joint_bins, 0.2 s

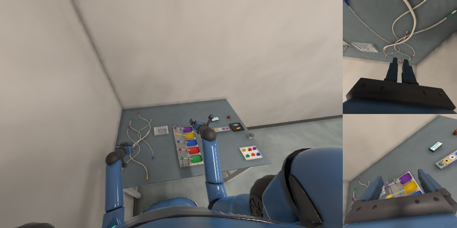R joints 8 -5 121 0 -61 -160, 570 -280 1069, 81 -11 -58, -32 -91 -28, 94. L joints 7 -8 108 15 -56 -20, 540 223 951, 70 -13 -70, 18 98 0, 16. Torso joints 794. Base. Camera 111 -12 1717, 66 -11 -75, -16 -99 0

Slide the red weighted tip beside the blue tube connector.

129 128 128 129 128 128 255 127 128 128 127 128 129 44 128 135 130 126
